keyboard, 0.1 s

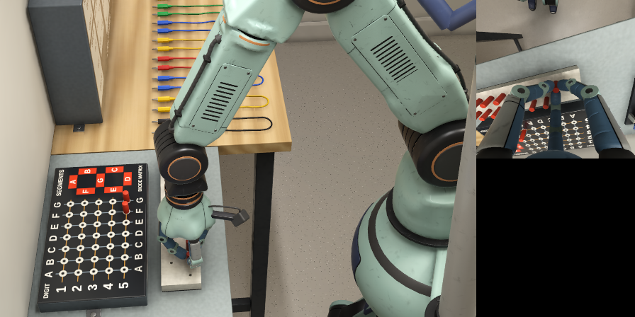R -77 991 733, 1 100 0, -65 1 -76, 7, tips 0 -11 146, 10 6 147, -10 6 146. Base. Camera 1036, 0 72 70, 100 -1 0

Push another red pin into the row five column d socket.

> r4 x7 thumb 0 2 -1 index -3 -1 -2 middle 2 -1 -2
